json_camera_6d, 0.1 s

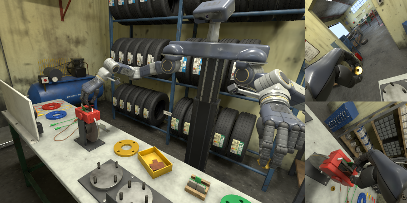R -355 2 882, -35 78 52, -61 24 -76, 17, tips 15 31 125, 23 62 126, 6 63 125, -10 40 66, -21 39 60. L 250 128 348, -23 97 -8, 35 16 92, 19, tips 15 -30 124, 23 -64 125, 6 -63 125, -10 -43 56, -22 -42 51. Base. Camera 1379, 5 -94 -34
{"right": {"position": [-0.355, 0.002, 0.882], "rotation": [0.717, 0.579, -0.388, -0.605, 0.242, -0.758], "gripper": 0.017, "thumb": [0.015, 0.031, 0.125], "index": [0.023, 0.062, 0.126], "middle": [0.006, 0.063, 0.125], "ring": [-0.010, 0.040, 0.066], "little": [-0.021, 0.039, 0.060]}, "left": {"position": [0.250, 0.128, 0.348], "rotation": [-0.909, -0.181, 0.375, 0.350, 0.157, 0.924], "gripper": 0.019, "thumb": [0.015, -0.030, 0.124], "index": [0.023, -0.064, 0.125], "middle": [0.006, -0.063, 0.125], "ring": [-0.010, -0.043, 0.056], "little": [-0.022, -0.042, 0.051]}, "base": [0.000, 0.000, 0.000]}

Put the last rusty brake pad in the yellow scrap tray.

{"right": {"position": [-0.356, 0.016, 0.888], "rotation": [0.713, 0.579, -0.396, -0.611, 0.234, -0.757], "gripper": 0.008, "thumb": [0.015, 0.036, 0.125], "index": [0.024, 0.056, 0.126], "middle": [0.006, 0.058, 0.125], "ring": [-0.010, 0.041, 0.066], "little": [-0.021, 0.039, 0.060]}, "left": {"position": [0.250, 0.128, 0.348], "rotation": [-0.909, -0.182, 0.375, 0.349, 0.157, 0.924], "gripper": 0.004, "thumb": [0.017, -0.044, 0.120], "index": [0.022, -0.055, 0.123], "middle": [0.006, -0.058, 0.123], "ring": [-0.010, -0.043, 0.056], "little": [-0.021, -0.042, 0.051]}, "base": [0.000, 0.000, 0.000]}
